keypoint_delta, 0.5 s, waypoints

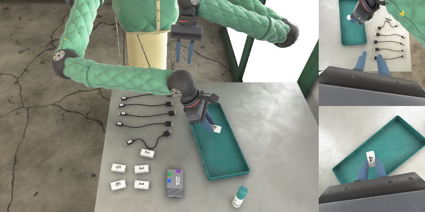R 183 783 606, 55 82 -16, -29 1 -96, 21. L 92 660 819, -8 82 -57, -99 0 14, 31. Camera 839, 0 75 67, 100 0 0

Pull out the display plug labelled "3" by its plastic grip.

R502507501493499478504499517 L500501500501499500501499500
